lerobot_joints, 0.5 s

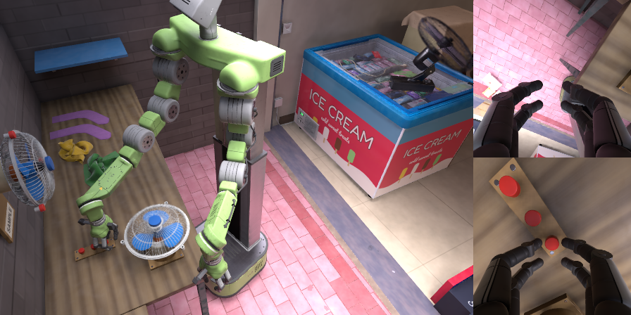R joints -16 30 32 15 153 91 -49, 598 -49 34, 0 0 -100, -79 -62 0, 29, tips 19 -23 147, 18 23 146, -18 23 147, -18 -23 147. L joints 35 -21 71 52 135 128 -163, 410 424 125, 0 -1 -100, 13 -99 0, 30, tips 18 23 147, 18 -23 147, -18 -23 146, -18 23 147. Torso joints 821. Base. Camera 717 860 1196, -51 -53 -68, -72 69 0
{"right_j1.pos": -16.1, "right_j2.pos": 29.6, "right_j3.pos": 31.9, "right_j4.pos": 15.3, "right_j5.pos": 152.8, "right_j6.pos": 91.3, "right_j7.pos": -49.3, "right_grip.pos": 23, "right_thumb_x.pos": 18.6, "right_thumb_y.pos": -22.5, "right_thumb_z.pos": 146.5, "right_index_x.pos": 18.4, "right_index_y.pos": 22.8, "right_index_z.pos": 146.5, "right_middle_x.pos": -18.4, "right_middle_y.pos": 22.7, "right_middle_z.pos": 146.8, "right_ring_x.pos": -18.4, "right_ring_y.pos": -23.0, "right_ring_z.pos": 146.6, "left_j1.pos": 34.7, "left_j2.pos": -20.9, "left_j3.pos": 71.0, "left_j4.pos": 51.8, "left_j5.pos": 134.7, "left_j6.pos": 127.6, "left_j7.pos": -162.6, "left_grip.pos": 24, "left_thumb_x.pos": 18.4, "left_thumb_y.pos": 23.0, "left_thumb_z.pos": 146.6, "left_index_x.pos": 18.4, "left_index_y.pos": -22.9, "left_index_z.pos": 146.7, "left_middle_x.pos": -18.4, "left_middle_y.pos": -22.7, "left_middle_z.pos": 146.2, "left_ring_x.pos": -18.4, "left_ring_y.pos": 22.9, "left_ring_z.pos": 146.8, "t1.pos": 821.1, "forward.pos": 0.0, "left.pos": 0.0, "turn_left.pos": 0.0}

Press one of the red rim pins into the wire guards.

{"right_j1.pos": -16.0, "right_j2.pos": 29.4, "right_j3.pos": 31.5, "right_j4.pos": 15.5, "right_j5.pos": 153.1, "right_j6.pos": 90.8, "right_j7.pos": -49.1, "right_grip.pos": 12, "right_thumb_x.pos": 18.6, "right_thumb_y.pos": -17.0, "right_thumb_z.pos": 146.5, "right_index_x.pos": 18.4, "right_index_y.pos": 15.6, "right_index_z.pos": 145.5, "right_middle_x.pos": -18.4, "right_middle_y.pos": 14.5, "right_middle_z.pos": 145.8, "right_ring_x.pos": -18.4, "right_ring_y.pos": -15.3, "right_ring_z.pos": 145.6, "left_j1.pos": 34.7, "left_j2.pos": -20.9, "left_j3.pos": 71.0, "left_j4.pos": 51.7, "left_j5.pos": 134.7, "left_j6.pos": 127.7, "left_j7.pos": -162.6, "left_grip.pos": 24, "left_thumb_x.pos": 18.4, "left_thumb_y.pos": 23.2, "left_thumb_z.pos": 147.0, "left_index_x.pos": 18.4, "left_index_y.pos": -23.2, "left_index_z.pos": 146.8, "left_middle_x.pos": -18.4, "left_middle_y.pos": -23.0, "left_middle_z.pos": 146.7, "left_ring_x.pos": -18.4, "left_ring_y.pos": 23.1, "left_ring_z.pos": 147.1, "t1.pos": 821.1, "forward.pos": -0.1, "left.pos": 0.0, "turn_left.pos": 0.0}
